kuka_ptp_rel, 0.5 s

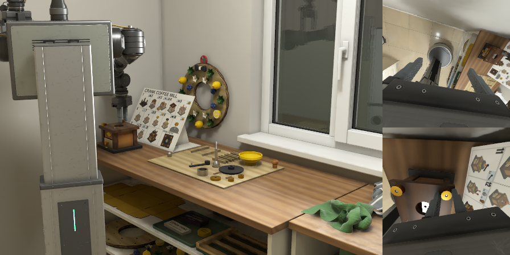R joints 84 12 -129 38 -59 26 -96, 670 -300 133, 0 0 -100, 65 -76 0, 28. L joints 146 24 -109 118 -71 48 -149, 399 164 563, 0 0 -100, 47 -88 0, 110. Torso joints 876. Base. Camera -1807 42 666, 94 -27 -23, -28 -96 -1

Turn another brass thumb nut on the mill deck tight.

R: PTP_REL {A1 0.32, A2 0.48, A3 0.13, A4 1.23, A5 0.35, A6 -0.47, A7 -1.11}
R: GRIP(16.0)
L: PTP_REL {A1 0.05, A2 0.13, A3 0.04, A4 0.15, A5 0.01, A6 0.00, A7 0.06}
